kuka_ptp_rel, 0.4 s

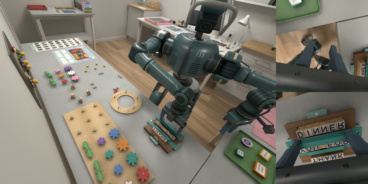R joints 98 -4 -103 77 -79 79 95, 426 101 62, 0 0 -100, 26 97 0, 99. L joints 109 82 -100 128 97 -95 96, 332 331 128, 1 1 -100, 76 -65 0, 34. Torso joints 312. Base. Camera 864 122 598, -66 -35 -66, -57 82 13

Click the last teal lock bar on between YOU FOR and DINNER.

R: PTP_REL {A1 -0.24, A2 0.01, A3 -0.16, A4 -0.02, A5 -0.11, A6 -0.18, A7 -0.14}
R: GRIP(89.9)
